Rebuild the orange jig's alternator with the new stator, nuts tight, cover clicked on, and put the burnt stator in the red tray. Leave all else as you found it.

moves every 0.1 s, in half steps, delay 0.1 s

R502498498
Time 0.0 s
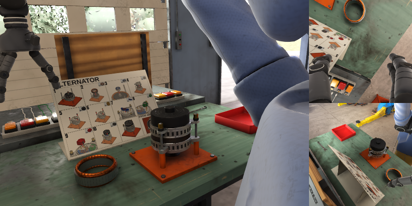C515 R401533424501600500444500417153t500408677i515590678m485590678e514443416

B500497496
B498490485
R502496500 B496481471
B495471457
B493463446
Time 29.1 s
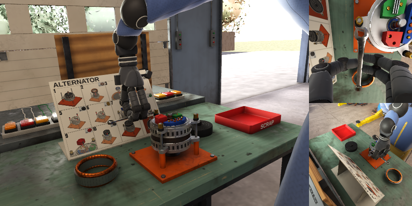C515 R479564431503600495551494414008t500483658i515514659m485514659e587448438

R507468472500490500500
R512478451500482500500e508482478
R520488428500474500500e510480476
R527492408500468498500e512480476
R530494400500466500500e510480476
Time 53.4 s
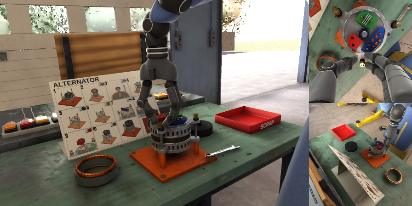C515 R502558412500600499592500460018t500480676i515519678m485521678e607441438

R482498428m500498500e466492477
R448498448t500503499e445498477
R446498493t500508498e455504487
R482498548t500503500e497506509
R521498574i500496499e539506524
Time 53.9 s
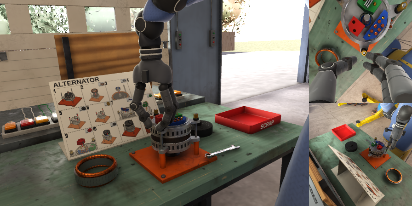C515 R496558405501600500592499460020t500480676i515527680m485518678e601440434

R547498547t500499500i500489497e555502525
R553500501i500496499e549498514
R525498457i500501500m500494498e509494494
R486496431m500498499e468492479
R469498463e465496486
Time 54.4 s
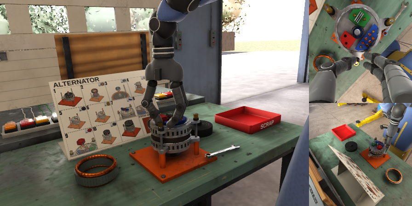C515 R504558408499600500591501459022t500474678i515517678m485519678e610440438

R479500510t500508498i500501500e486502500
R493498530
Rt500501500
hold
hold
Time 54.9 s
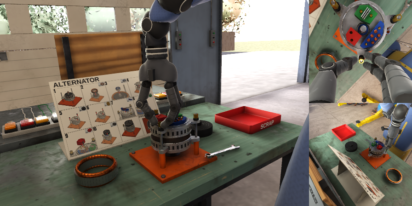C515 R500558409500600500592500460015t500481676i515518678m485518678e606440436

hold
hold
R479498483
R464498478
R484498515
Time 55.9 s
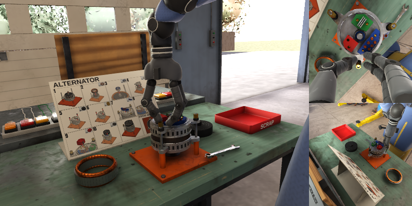C515 R505558412500600500592500460015t500480676i515517677m485519678e610440438

R449500450i500501501e446500479
R449500497t500506498e456506489
R482498550t500502500e500508512
R521498574e537506526
R547498547i500490497e553502525
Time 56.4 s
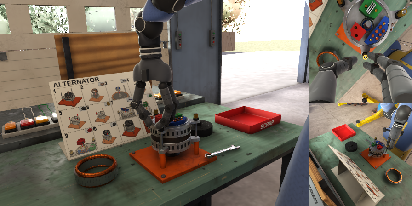C515 R497558410501600500592500460018t500481676i515524680m485519678e603440434

R553500501t500499500i500497499e547496514
R520500452m500495499e507494495
R479498422m500498500e464496478
R449500450m500499500e445500477
R446500495t500507498e456504489
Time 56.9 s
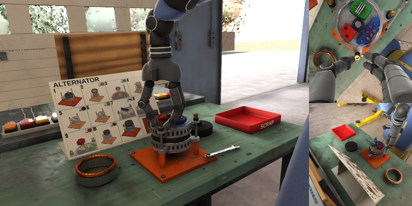C515 R501558404500600500592500460019t500477677i515518678m485518678e607439435

R482498550t500502499e498506513
R518498572t500501500e533506525
R524498534i500490497e531504517
R515496483i500497499e512498500
R503478469m500492498e506490487
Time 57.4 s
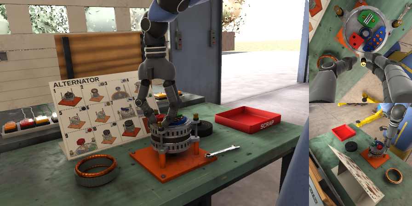C515 R500558412500600499592500460018t500480677i515519678m485523679e606440436

R501460482502502500500e513484484
R513458502500514500500m500499499e526490496
R527470516500530500500m500501500e536498510
R543484527500550500500m500501500e547506524
R556492533500566500500e555514537
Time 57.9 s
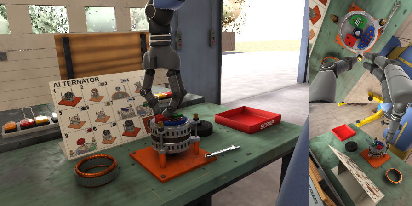C515 R504550411499600500584501446016t500480677i515518678m485518678e612437434

R563496536500574498500e560518541
R563498536498576498500e561520538
R563498538500578498500e563520534
R565498538500578498500e562520532
R558498533500570498500e557518527
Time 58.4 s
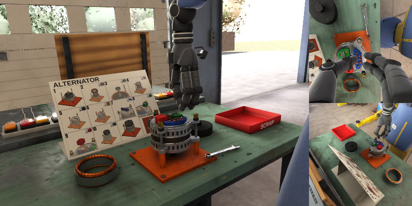C515 R521549422499600500530500404016t500480677i515518678m485518678e629442444

R545504527500554498500e542516521
R527520514502534498500
R511536504502516498500
R502542500
R500538500
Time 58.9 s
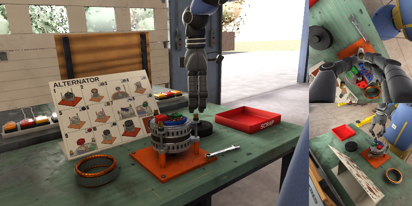C515 R530554427500600500494500400016t500480677i515518678m485518678e638447451

R500520498500500500500
R499506496
hold
hold
R478498512
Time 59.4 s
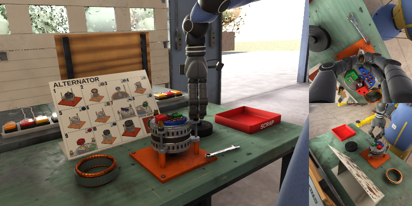C515 R530559427500600500494500400016t500480677i515518678m485518678e636449453

R470496523
R511498514e520502501
R559498498i500492498e565502501
R556498470i500489497e553500499
R526500449i500496499
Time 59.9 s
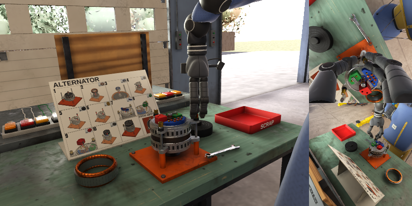C515 R533559429500600500494500400020t500480677i515520678m485526680e640450454

R463498462i500499500m500494499
R421498489i500501501m500498500
R435500525e451502500
R481500544t500506498e501504504
R541496536
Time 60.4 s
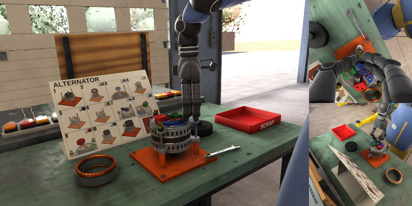C515 R525559427501600499495500400020t500479677i515518678m485525680e630448452

R573502512i500498499m500491498
R556500474i500492497m500496499
R516498449t500499500i500497499
R459496460i500499500m500494498e451488488
R423498491m500499499e427490490
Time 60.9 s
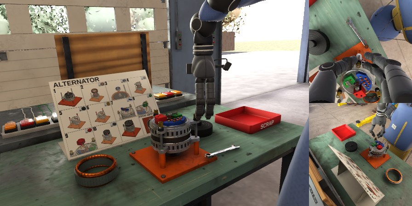C515 R534559424499600500494500400016t500480676i515518678m485519678e641449453

R438498527e453502500
R483500545t500507498m500501500e502510510
R541496536t500502500e557512515
R573500512m500491498e581510511
R556500474i500492497m500496499e555502503
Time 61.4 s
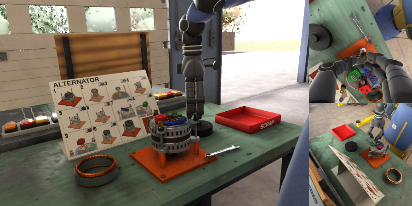C515 R530559430500600499494499400020t500480676i515523680m485521679e635449453

R518498448i500497499
R457496463
R421498491i500501500m500499500
R438500527e456502501
R485500545t500507498
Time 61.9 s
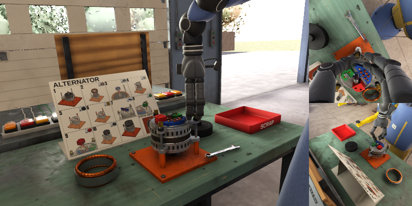C515 R525559425500600500494500400019t500477678i515518678m485519678e633448452

R541496536t500502499
R573500510i500497500m500491498
R558498474i500492498e557502500
R518498450i500497499e507492491
R457498463i500499500m500495498e452492492
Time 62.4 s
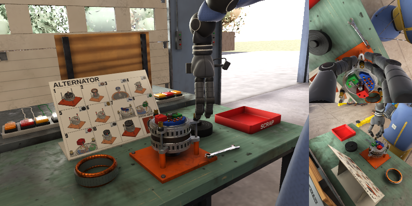C515 R535559426499600500494500400017t500480676i515518678m485520679e642449453

R422498493m500499499e426496496
R438498527e454504504
R483500545t500507498m500501500e500510510
R541496538t500502500e557512515
R573500512i500498499m500491498e581510511
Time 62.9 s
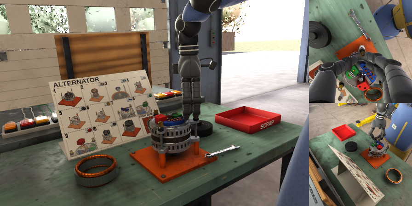C515 R526558429501600499495499400022t500480676i515525680m485524679e632448451

R556498474t500499500i500492497m500496499
R518498450i500497499
R459498462i500499500m500494498
R421498491m500499499e426494494
R438500527m500500501e453500500
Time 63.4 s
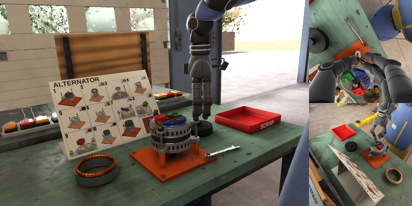C515 R530558424500600501494501400022t500474678i515518678m485518678e637448452

R483500545t500507499m500501501
R541496536t500502500
R573500510m500491497
R556498474i500492498m500496499e555502501
R518498450i500497499e507492491
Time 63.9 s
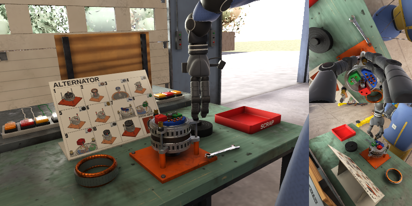C515 R534558429500600500494500400020t500480677i515520678m485526680e640449453

R457498463i500499500m500494498e454492490
R425498488m500499499e428496496
R458498513i500501500
R512498522t500507498
R533498517
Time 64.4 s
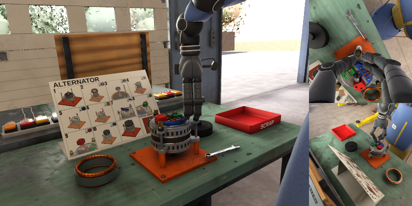C515 R527558426501600500494500400017t500479677i515518678m485518678e632447451

R517496505t500501500
hold
hold
hold
hold
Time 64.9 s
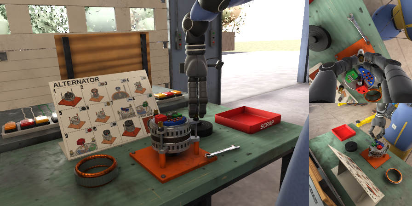C515 R530558427500600500494500400016t500480677i515519678m485518678e637448452

R502498500
hold
hold
hold
R478498512
R467500522
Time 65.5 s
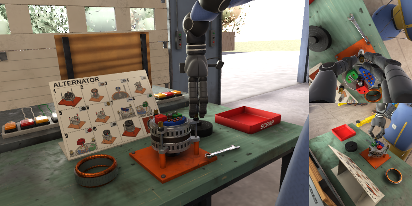C515 R530558427500600500494500400016t500480677i515519678m485518678e637448452

R511500514i500499500e518502501
R561500500i500491498
R558498470i500488497m500501501
R528500449i500496499
R463498462m500494499e454490490
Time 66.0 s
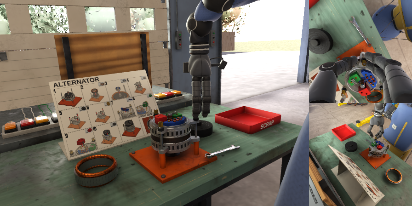C515 R534558428499600500494500400018t500480677i515519678m485524679e642449452

R421498489i500501500
R437500525m500499500
R483500543
R541496536
R573500510m500491497e580506507
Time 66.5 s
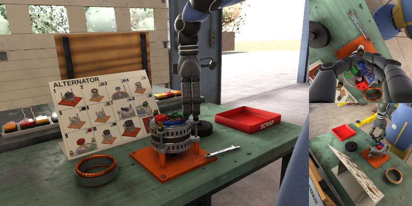C515 R526558428501600499495499400022t500480677i515522679m485526680e632447451

R556498474i500491498m500497499
R520500450i500497500m500491498
R459498462m500494498
R423498491m500498499
R440498527t500502499m500501500e453500500
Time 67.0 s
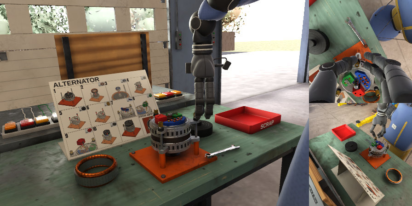C515 R532558424500600500494500400018t500478677i515518678m485518678e638447451

R485498545t500506498m500501500e503504504
R546496533t500501500e557508511
R580498507e581508509
R560500473i500490497
R520502450i500497499
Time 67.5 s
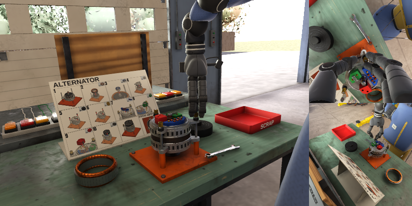C515 R532558430499600499494499400021t500480677i515521679m485526680e641448452

R457498461m500494499
R425498486m500498500e426494492
R460498513t500502499
R514498520t500507498
R533496517t500502499
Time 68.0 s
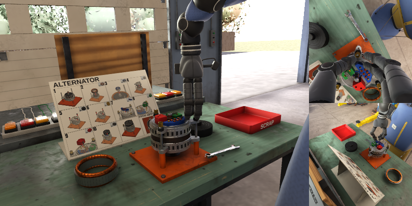C515 R526558425501600500494500400018t500478677i515518678m485518678e633446450

hold
hold
hold
hold
R480496514
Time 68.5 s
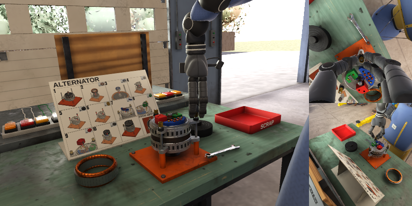C515 R530558427500600500494500400015t500480677i515518678m485518678e637447451

R470496523
R511500514e518502501
R559500498
R556498470i500488497
R524500449i500496499
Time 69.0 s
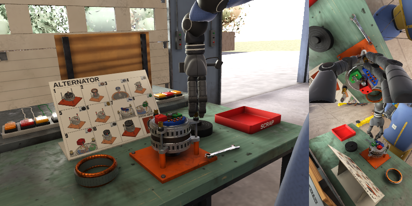C515 R532558430499600500494500400020t500480677i515521679m485524680e640448451

R461498462i500499500m500494498
R421500489i500501500m500499499e422492493
R438500527e451498498
R485500543i500501500e501506508
R547496535e557510513
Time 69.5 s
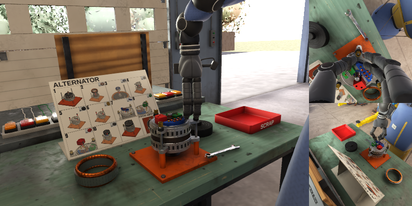C515 R525558426501600500494500400017t500479677i515518678m485518678e631446450

R577498509m500498500e577508509
R538498487i500490497
R492498477i500497499
R473480482m500490498
R483462493502502498500
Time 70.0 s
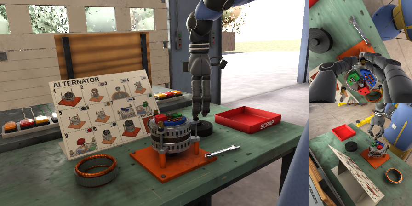C515 R533558429499600500494500400019t500480677i515518678m485524679e639447451

R486458502500512500500m500499499
R475466510500522500500m500501500
R455482524500538500500e465498496
R439494533500552500500
R429498536500558500500
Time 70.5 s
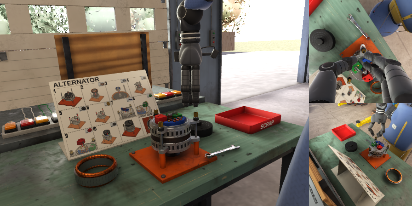C515 R525549431500600500477500403016t500480677i515518678m485518678e634444448

R427498539500562500500
R426496541502564500500e432516508
R429498538502562502500e435512501
R438498531502554502500e447496485
R453504524502542502500e460494482
